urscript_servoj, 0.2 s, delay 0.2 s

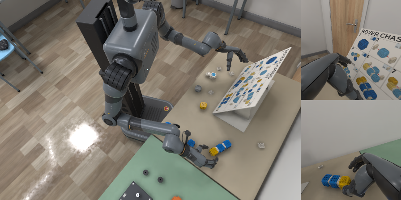R joints -21 17 1 119 15 -36 65, 523 -328 52, 58 54 -61, 70 -71 3, 53, tips 16 12 124, 27 82 125, 6 81 125, -13 40 67. L joints 0 32 -22 125 -4 -67 98, 569 201 137, 48 -47 -74, -71 -71 -1, 96, tips 17 13 122, 29 -106 123, 6 -107 125, -18 -107 121. Torso joints 608. Base. Camera 404 -598 1003, -25 44 -86, 94 32 -11
servoj([-0.3636, 0.2894, 0.0147, 2.0718, 0.2672, -0.6217, 1.1431]) # right
rq_move(114) # right
set_thumb([0.016, 0.012, 0.124]) # right
set_index([0.027, 0.082, 0.125]) # right
set_middle([0.006, 0.081, 0.125]) # right
set_ring([-0.013, 0.040, 0.067]) # right
servoj([0.0018, 0.5549, -0.3902, 2.1785, -0.0647, -1.1632, 1.7106]) # left
rq_move(0) # left
set_thumb([0.017, 0.013, 0.122]) # left
set_index([0.029, -0.106, 0.123]) # left
set_middle([0.006, -0.107, 0.125]) # left
set_ring([-0.018, -0.107, 0.121]) # left
set_torso([0.608])
set_base([0.000, 0.000, 0.0000])

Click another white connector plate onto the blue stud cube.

servoj([-0.2703, 0.3182, 0.0343, 2.0473, 0.2835, -0.6904, 1.1645]) # right
set_index([0.027, 0.081, 0.125]) # right
servoj([0.0005, 0.5551, -0.3903, 2.1808, -0.0658, -1.1641, 1.7108]) # left
set_base([0.000, 0.000, 0.0002])
